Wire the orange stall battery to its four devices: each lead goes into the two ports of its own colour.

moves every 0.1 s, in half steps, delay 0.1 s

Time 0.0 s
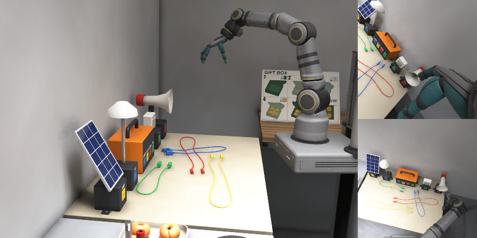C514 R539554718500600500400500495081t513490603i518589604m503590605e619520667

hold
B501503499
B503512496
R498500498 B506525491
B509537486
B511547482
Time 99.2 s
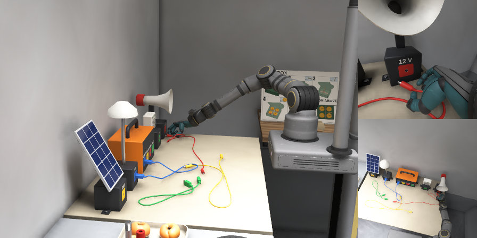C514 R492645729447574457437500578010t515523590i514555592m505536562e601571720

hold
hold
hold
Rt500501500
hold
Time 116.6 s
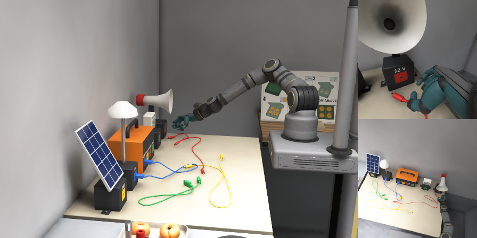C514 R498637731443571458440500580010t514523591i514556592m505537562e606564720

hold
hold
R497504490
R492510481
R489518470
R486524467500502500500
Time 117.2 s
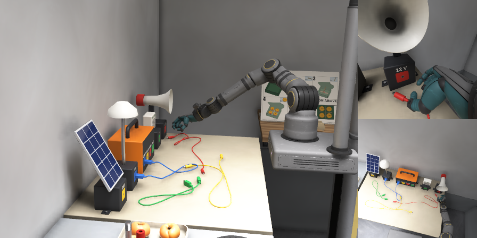C514 R497638729443571458440500580010t514523591i514556592m505537562e606564720

R490528474
R493530483
R496524493
R497518497
hold
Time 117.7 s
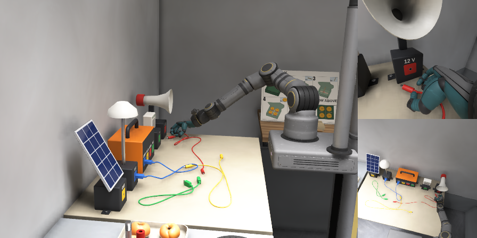C514 R495644724443571458441500580010t514523591i514556592m505537562e603568720

R500506500
hold
hold
hold
hold
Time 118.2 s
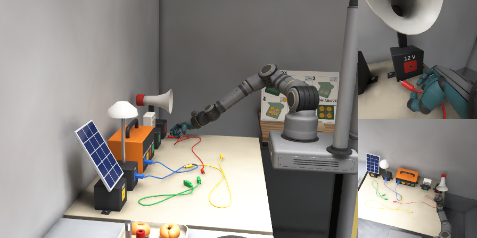C514 R495645724443571458441500580010t514523591i514556592m505537562e603570721

hold
hold
hold
R500490500
R498484501500498500500
R497486503500488500500
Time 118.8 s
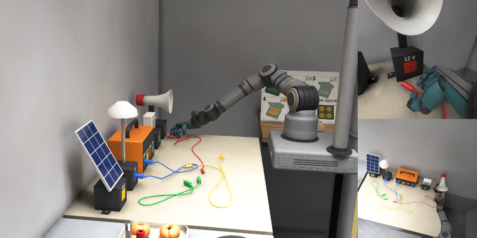C514 R495644724443571458441500580010t514523591i514556592m505537562e603569721

R493494506502478499500
R495504506502480499500
R497508503
R500510500500496500500
R500508500
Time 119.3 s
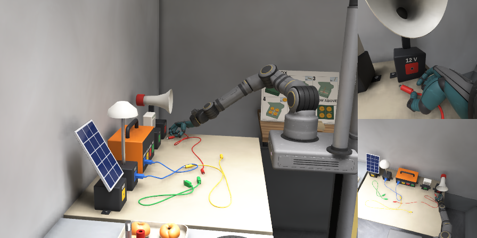C514 R494644725448571453432499574010t514523591i514556592m505537562e603570721

R500506500
hold
hold
hold
hold
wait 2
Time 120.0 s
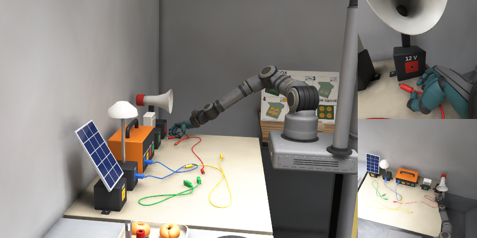C514 R494645725448571453432499574010t514523591i514556592m505537562e603572721

hold
hold
hold
R501502498t500504500i500495500
R501502496t500505500
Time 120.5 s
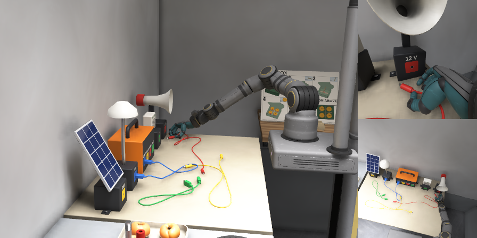C514 R494645725448571453432499574010t514523591i514556592m505537562e603572721

R501502496i501495500
Ri501494500
Ri501495500
Rt500501500i500494500
Rt500503499i500495499
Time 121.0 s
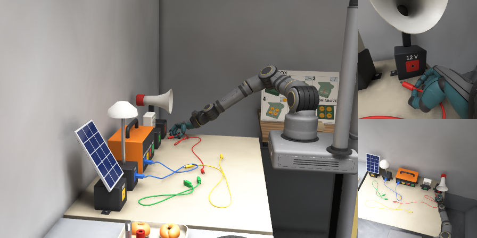C514 R494646724448571453432499573001t514528591i516548592m505536562e603572721

Rt501504498i501495497
Rt502513493i503488492m500500498
Rt503519488i504482486m500500497
R500494500t503520487i504482486
R500486500i505481485m500500497
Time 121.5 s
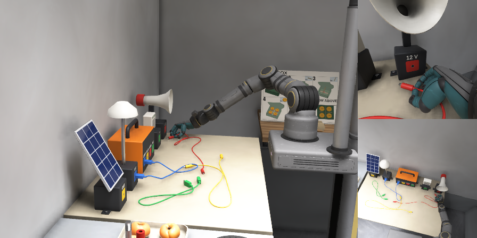C514 R494646724448571453432499574000t515530590i516545592m505537561e603572721

R500474500t503521486
R500464500i505480484m500500497
R500458500
R499460498t503522485i505480483m500500497
R500466500t504523484i506479482
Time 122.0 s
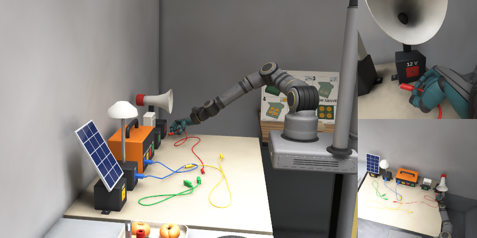C514 R495640724448571453432499574000t514530591i516544592m505537557e604567720

R498476501t504523483i506479481m500500497
R500486500t504524483
Rt504524482i506478480m500500498
Rm500501498
hold
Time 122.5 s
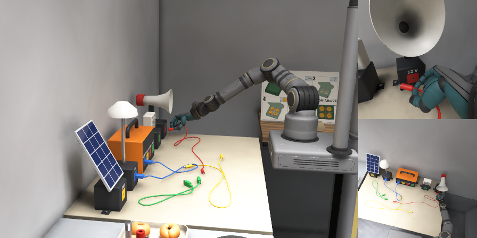C514 R495635724448571453432499574000t514530591i516544593m505537554e604563719

hold
R506494500498504499500
R516490499498510499500
R527488499493524498500
R532492497491540496500
R529498498490558495500e490450474
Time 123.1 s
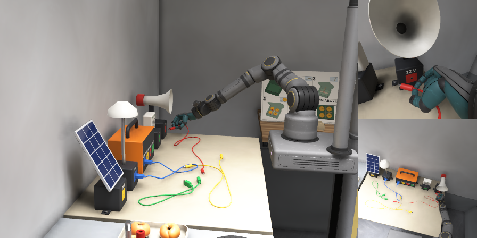C514 R497634724446571455436501577000t514530591i516544593m505538553e605560718

R520504498492570494500
R512508499496576493500
R506512498502578491500
R499512498508576491500e426498459
R492512500512572490500
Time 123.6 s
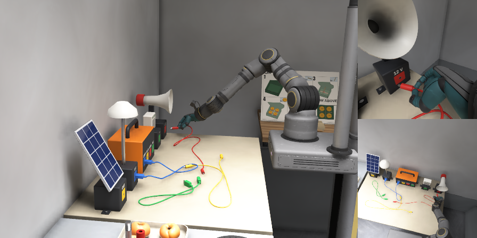C514 R501635725432571482481507598000t514530591i516544593m505538553e599551711

R487512500510558493500
R485510498509540495500
R489508499506522498500
hold
hold
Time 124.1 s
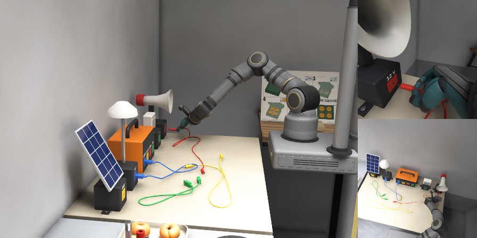C514 R499637726434574513520501598000t514530591i516544593m505538553e586555705

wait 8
R501498502
hold
hold
hold
R498500501
R494500502501500502500
R492500500501498504500
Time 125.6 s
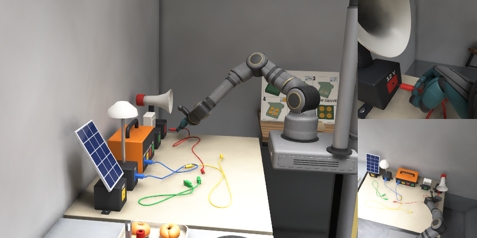C514 R498637726434574514521500598000t514530591i516544593m505538553e585555705

R488500501502498506500
R488500501502498506500
R488500501
R488500501
R488500501
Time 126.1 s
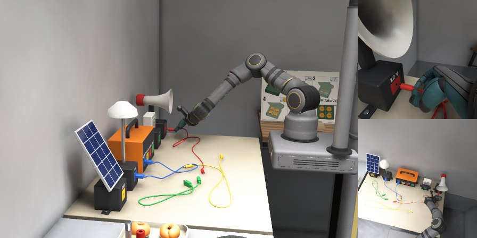C514 R496637727432572514520500598000t514530591i516544593m505538553e584556705

R490500501
hold
hold
hold
hold
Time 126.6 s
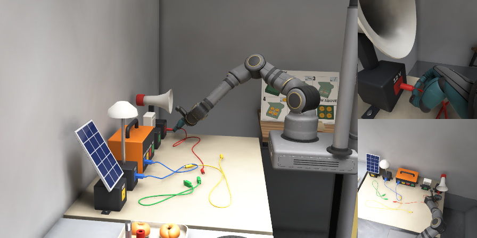C514 R494637727432572514520500598000t514531591i516544593m505538553e583557705

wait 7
R498500501
R494500502
R490500503
R488500501
R484500501
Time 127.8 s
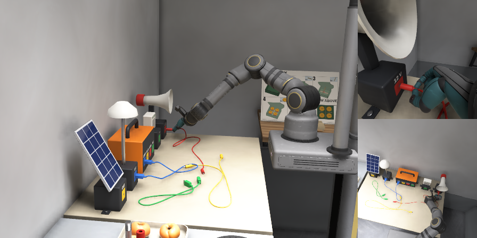C514 R494637727432572514520500598000t514531591i516544593m505538553e583558705

R482500501
R480500502
R480500502
R478502502
R473502501
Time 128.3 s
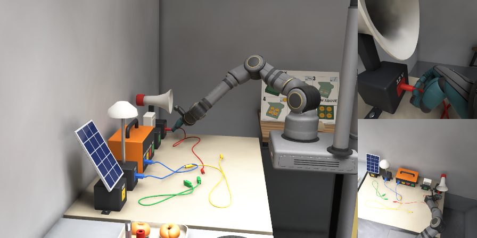C514 R493637727432572514521500598000t513531591i516544593m505538553e582558704

R496502501500500500500
hold
hold
hold
hold
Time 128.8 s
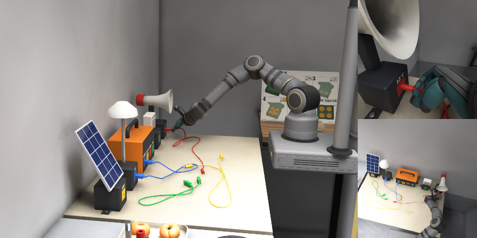C514 R493637727432572515521500598000t513530591i516544593m505538553e582558704

hold
R499502498
R506502498
hold
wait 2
R500498500
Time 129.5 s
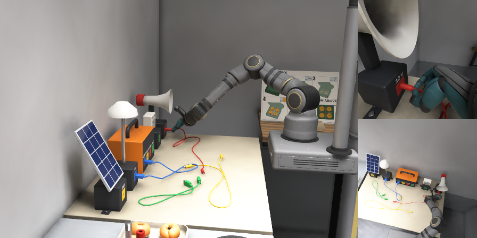C514 R493637727432572515521500598000t514531591i516544593m505538553e583558704

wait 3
Rt505525482i506478479
R502500499t504520486i505482484m500500501
Rt502507496i501496494m500497504
Rt501496499i499509498m500499508
Rt501492500i499512499m500499505
R504498501t500491501i498512500m500500504
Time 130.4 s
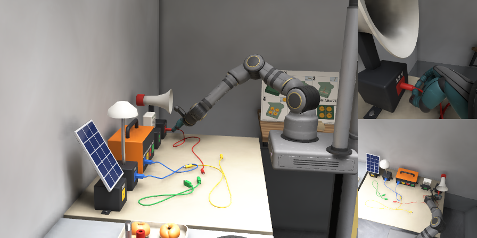C514 R493637727432572515521500598000t515530590i515548591m505536558e583558704

Rt500494500i499506501m500500504
Rt500498499i500501500m500500504
Rt500500499
hold
hold
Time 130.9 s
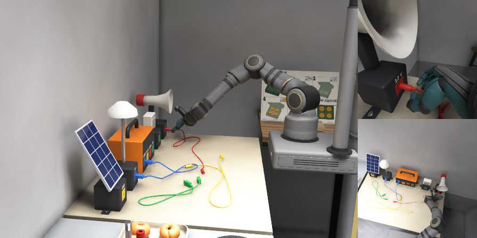C514 R494637727432572515521500598011t515523590i514556591m505536563e583557704

hold
R500498500
R508490498
R520476496
R541456492
R560440491
R564440490
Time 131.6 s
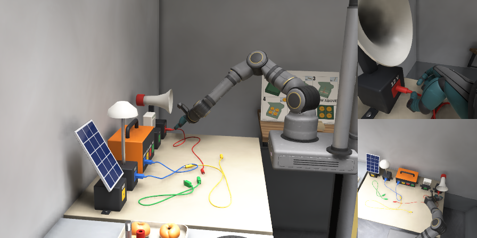C514 R498632726432572515521500598010t515523590i515556591m505536563e585554704

R554452491
R532472495
hold
R504496501
hold
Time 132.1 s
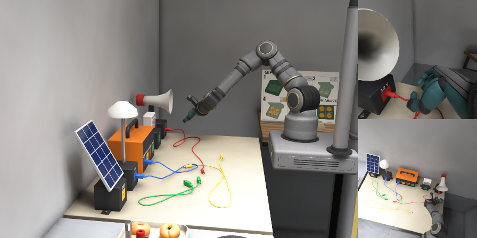C514 R507625724432572515521500598010t515523590i515556591m505536563e594543702

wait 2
B500504500
B500513500
B500526500
B501538500
B501547500
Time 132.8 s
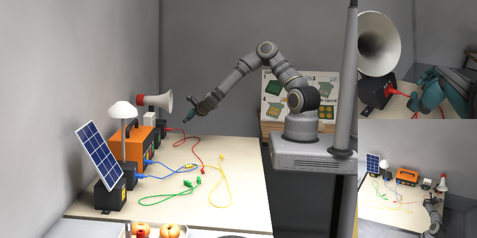C514 R506625720432572514521500598010t515523590i515556591m505536563e593543697

B501555500
B500562500
B500568500
B500570500
B501570500
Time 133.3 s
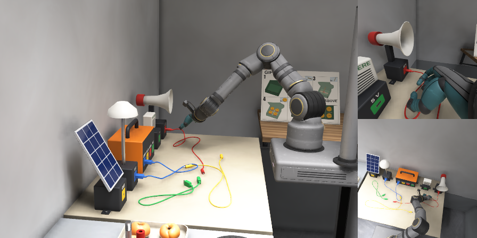C514 R502625691432572514521500598010t515523590i515556591m505536563e589543668

B501569500
B501565500
B500560500
B500552500
B500543500
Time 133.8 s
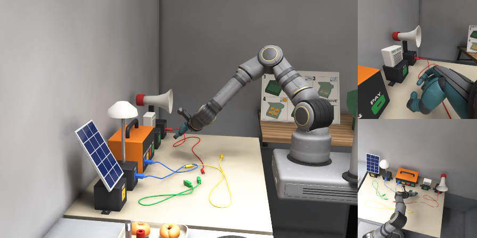C514 R497624657432572515521500598010t515523590i515556591m505536563e584543634

B501531500
B500520500
hold
hold
R501500502500498500500
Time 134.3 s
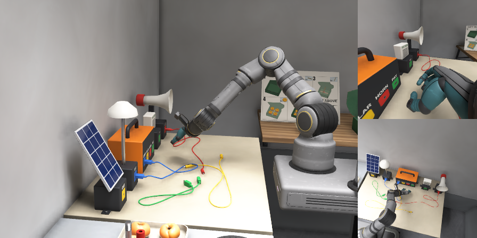C514 R495625642432572515521500598010t515523590i515556591m505536563e582543620

hold
hold
hold
hold
R513500500501488502500
R529502498503474503500
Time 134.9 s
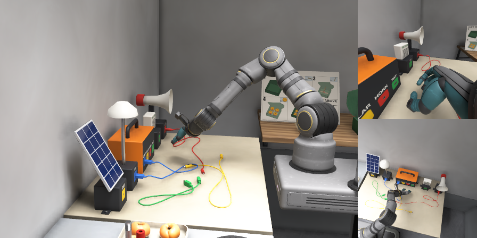C514 R495625643432572514520500598010t515523590i515556591m505536563e583542620

R557510496504450507500
R578520490504430507500e600482529
R595542483501420504500e621506550
R595556476498422499500e624534562
R575560478496438495500
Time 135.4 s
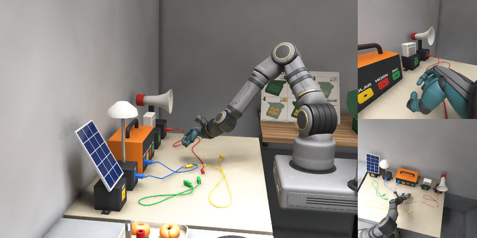C514 R507628641428569490483497599010t515523590i515556591m505536563e598539624

R550552485496458495500
R525534493
R508516498499492498500
hold
hold
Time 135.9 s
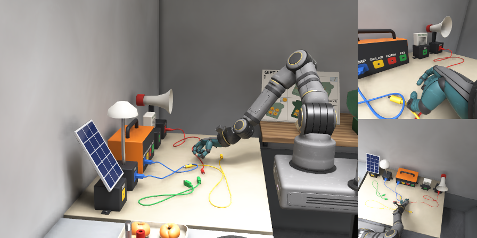C514 R518637637437570468455500589010t515523590i515556591m505536563e611547633

hold
R500500500
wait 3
R503508489497496490500
R508516477496492480500
R510524470497490474500
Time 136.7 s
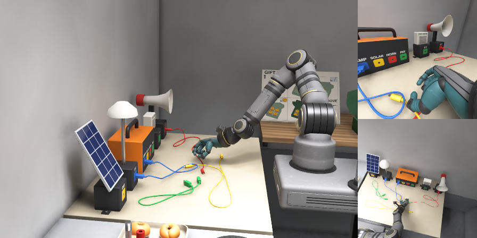C514 R519638636439572467454501589010t515523590i515556591m505536563e611546632

R507528473498492478500
R503530482498494486500
R499530490
R494522495
R489514497
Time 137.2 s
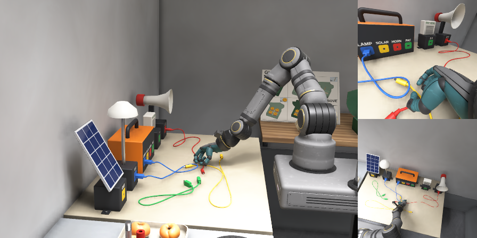C514 R520645631450578463450509586010t515523590i515556591m505536563e605544630

R485504498501502502500
R482498497501502504500
R482496497502500508500
R482494497503500512500
R482496497502500514500
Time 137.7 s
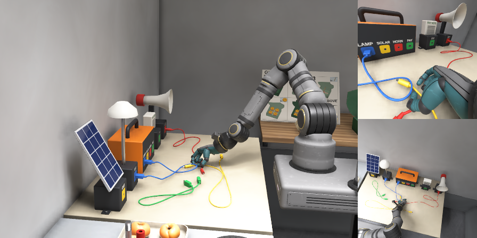C514 R517645631447577464450507586010t515523590i515556591m505536563e602546631

R484498496502502514500
R491502498500500515500
R496504499500500513500
R501504502499500511500
R500502500
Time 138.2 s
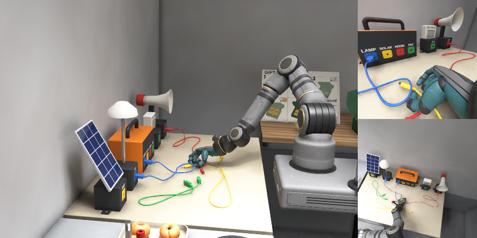C514 R514645630440572464450501587010t515523590i515556591m505536563e604551635

hold
hold
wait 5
R496502499t500504500i500495500
R493502498
R493502498t500504500
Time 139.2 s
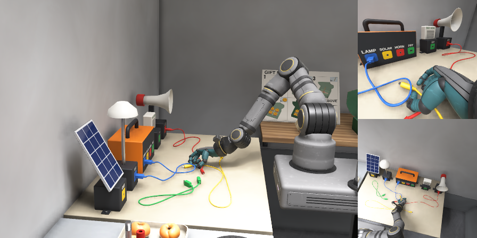C514 R514645630438570464450500587009t515524590i515555591m505536563e605553636

Ri500495500
Rt500502500
Ri501495500
Rt500502500i501495500
Rt500503500i501495500
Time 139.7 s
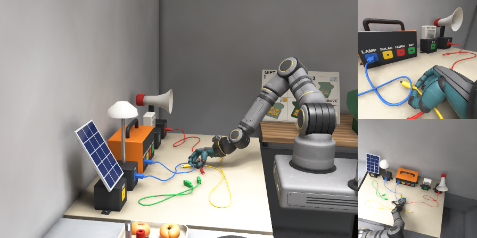C514 R514646630438570464450500587001t515528590i515548592m506536563e605554636

Rt500504500i500501500
R501500502t500504500
R506498505t500505500
R513494509
R524492512t501505500
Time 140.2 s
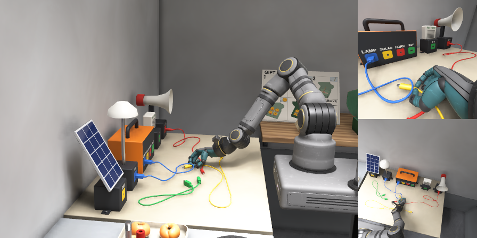C514 R514646630439570464450500587000t514532591i516548592m505536563e605554636

R532490518
R535486519t501505499
R532480518t500505499m500500499
R527470513t500505499
R519464509t501505497i501494497
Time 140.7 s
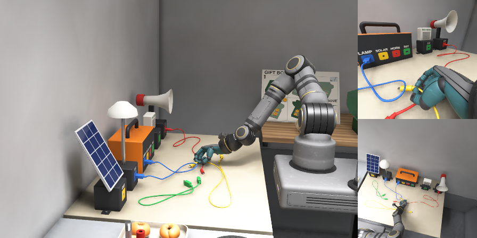C514 R520643634438570464450500587000t514535592i516549593m505536563e612551635

R510464505i501493497m500500498
R503468503t502506495i501492496
R501478502m500500497
R498484501t501508495i501492496m500500497
Rt501509495
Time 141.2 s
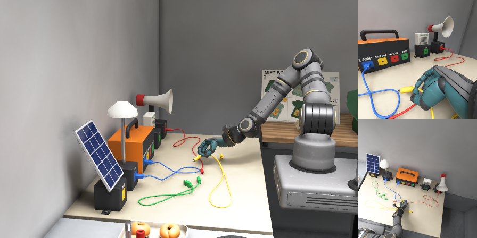C514 R523636635439570464450500587000t514534591i515548592m506537561e617545631

Ri502491495m500500497
Rt502510494i502490495
hold
Rt502511493i501489494m500500498
hold
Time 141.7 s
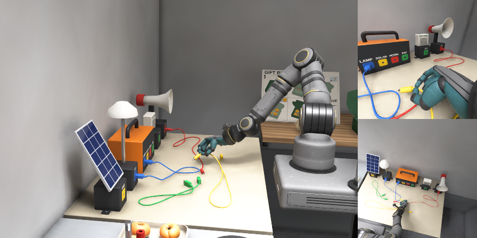C514 R523635635439570464450500587000t514534592i516548593m506537557e617544631

R493494498496504501500t502512492i502488493m500500498
R486488496491512505500
R474482489482524509500
R464480483472536512500t502513492m500501498
R453486480463546515500t503512493i499491494
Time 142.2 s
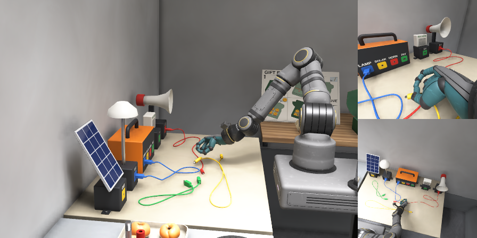C514 R521633634435567465455503589000t514537590i519544591m506537554e615544630

R448494478458552514500i499490493m500501499e448514509
R439504478456558513500t504513492i500489493
R433510478458560512500i502488492m500500501
R422516477461562509500t505514491i503487491
R414522477465560508500t505512492i503488492
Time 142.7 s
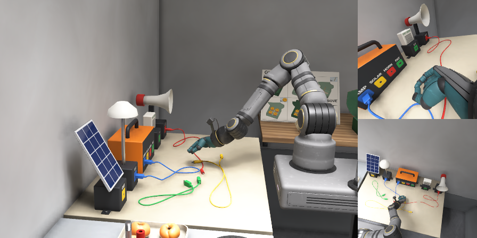C514 R508632630417550477490529595000t512538590i516544591m506538553e603547632

R407526481471554508500t504507495i502493495m500500498e396564499
R408528485478546509500t503502498i501498498e405570494
R422524491487532506500t502500499i500500499
R444516495495520504500m500500502
R471508500499510502500t502500500m500499503
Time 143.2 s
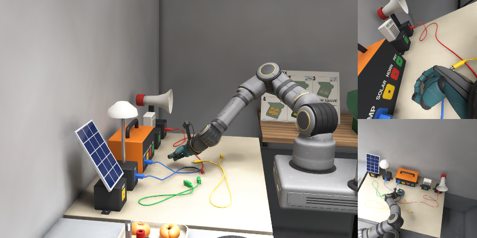C514 R489637627409542500523548584000t513537589i517545591m506538552e582559631

R488502501i500499500m500499504
hold
Rm500500502
Rt501501499
Rm500500501
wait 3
R510492505504494499500t501500500i501500499m500500501
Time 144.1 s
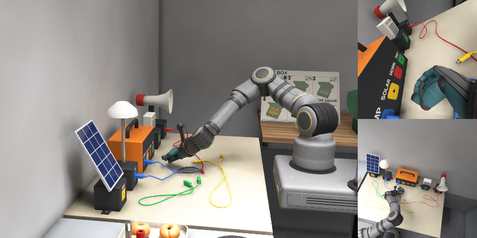C514 R485638627409541504526549583000t514536589i516546592m506537557e579562630

R525482514510486497500t501494501i500505500m500500503
R552470529519472494500t500488501i499510500m500500505
R576464538527460492500t500487501i498510501
R597466549536452487500e606430505
R609476552542448481500e612434497
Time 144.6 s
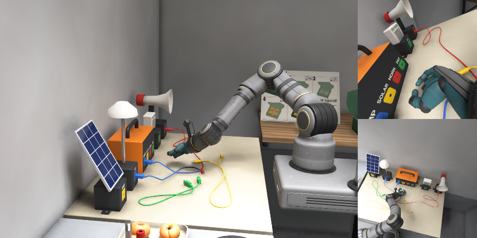C514 R493633631410543496515540590006t514527590i515554592m506536561e587555631

R614488554545448476500e605442488
R612500555545450475500
R607516552542456473500t500501500i500499500
R595528547536462473500
R571532536527472478500
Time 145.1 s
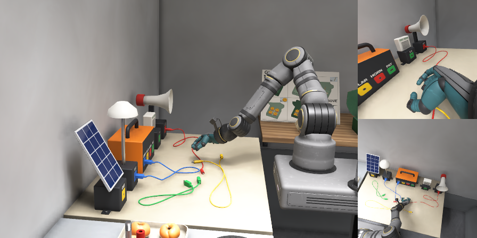C514 R517632642423561481483510598011t514523591i515557592m506537562e609543630

R547528524516482483500
R522518512
hold
hold
hold
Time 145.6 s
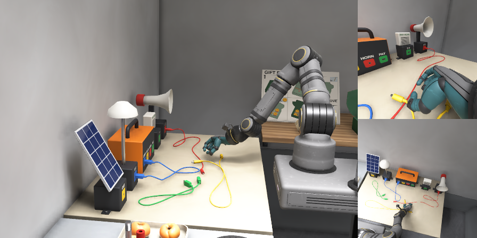C514 R528637647434572479470500596010t514523591i515556592m506537562e615542629

hold
hold
R500500500
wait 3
R483504490501500498500
R467510478
R449514469503500495500
R446518466
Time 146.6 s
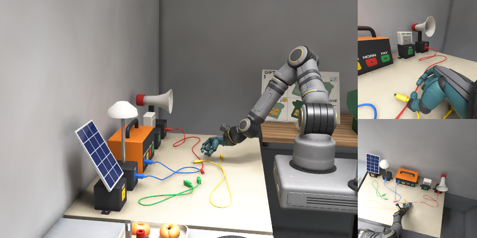C514 R525638645434573480470500596010t514523591i515556592m506537562e612543629

R454520472501500496500
R469526480
R485530490
R495530497
R509524504
